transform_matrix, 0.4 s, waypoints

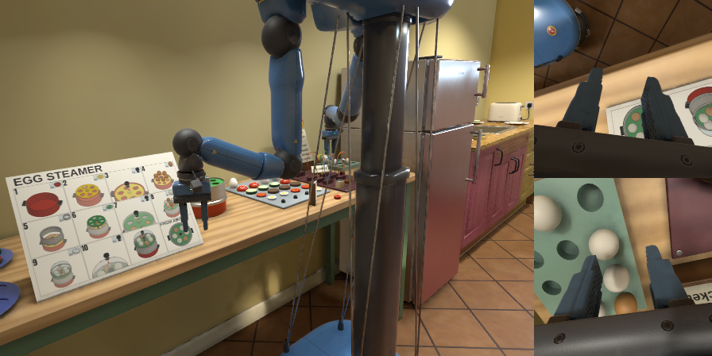R 547 -570 102, 0 1 -100, 5 100 1, 46. L 121 509 107, 0 1 -100, 50 86 1, 41. Base. Camera -656 888 446, 75 -61 -25, -64 -77 -5
right matrix: -0.999 0.054 0.000 0.547 0.054 0.999 0.010 -0.570 0.000 0.010 -1.000 0.102; gripper: 0.046
left matrix: -0.865 0.502 0.003 0.121 0.502 0.865 0.012 0.509 0.004 0.012 -1.000 0.107; gripper: 0.041
base: 0.000 0.000 0.000

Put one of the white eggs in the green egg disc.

right matrix: -0.999 0.053 0.001 0.547 0.053 0.999 0.005 -0.565 -0.001 0.005 -1.000 0.105
left matrix: -0.865 0.502 0.003 0.121 0.502 0.865 0.007 0.514 0.001 0.008 -1.000 0.104
base: 0.003 -0.029 0.000
